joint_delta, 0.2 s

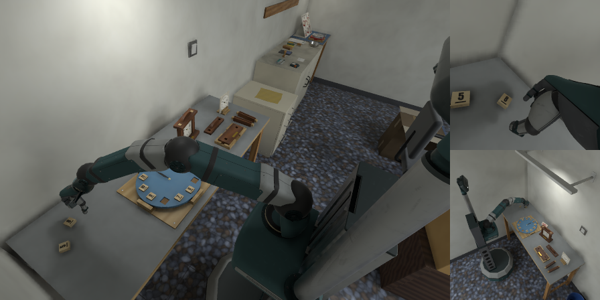R joints -24 65 58 21 12, 739 327 70, -6 11 -99, 97 25 -3, 34, tips 15 13 125, 15 81 125, 6 43 74. Torso joints 650. Base. Camera 70 435 847, 34 -65 -68, -84 -54 9

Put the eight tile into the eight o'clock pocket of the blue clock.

R480562408514516501i500501500m500500499 B500500500
